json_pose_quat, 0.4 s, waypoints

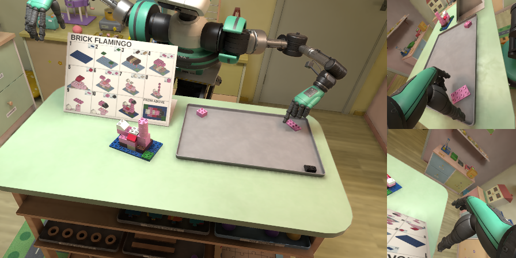R 497 -360 1106, 0 0 -100, 100 0 0, 96, tips 15 -12 123, 21 106 124, 4 106 125, -13 107 122, -28 104 102. L 288 523 850, -1 1 -100, -71 70 1, 68, tips 15 10 124, 15 -103 125, 6 -43 74, -10 -40 66, -22 -39 59. Base. Camera 1286 357 1499, -75 -18 -63, -29 95 7
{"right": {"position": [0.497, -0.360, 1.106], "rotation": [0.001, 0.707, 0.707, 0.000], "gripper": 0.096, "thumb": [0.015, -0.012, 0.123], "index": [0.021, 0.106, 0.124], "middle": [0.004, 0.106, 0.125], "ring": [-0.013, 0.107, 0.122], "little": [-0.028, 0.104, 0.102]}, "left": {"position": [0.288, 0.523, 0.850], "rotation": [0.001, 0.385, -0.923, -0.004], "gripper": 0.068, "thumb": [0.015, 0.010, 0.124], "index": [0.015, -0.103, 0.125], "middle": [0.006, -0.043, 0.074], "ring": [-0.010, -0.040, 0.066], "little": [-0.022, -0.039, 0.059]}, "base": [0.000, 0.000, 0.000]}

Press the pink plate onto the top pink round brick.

{"right": {"rotation": [0.000, 0.707, 0.707, -0.001]}, "left": {"position": [0.288, 0.524, 0.847], "gripper": 0.041, "thumb": [0.015, -0.009, 0.117], "index": [0.015, -0.083, 0.115], "little": [-0.021, -0.039, 0.059]}}
